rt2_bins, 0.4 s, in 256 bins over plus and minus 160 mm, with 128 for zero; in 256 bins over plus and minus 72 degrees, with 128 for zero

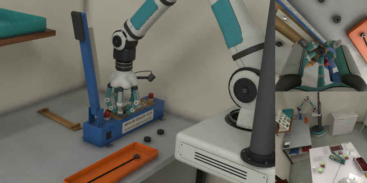R 553 -9 899, 0 0 -100, 6 100 0, 36, tips 0 -26 147, 25 -8 147, 15 21 146, -15 21 147, -24 -8 147. Base. Camera -454 1107 1498, 61 -72 -33, -75 -66 5

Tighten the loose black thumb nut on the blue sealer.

0 128 128 128 128 128 207 220 128 133 128 122 130 128 125 124 128 131 124 128 132 130 128 128 128 128
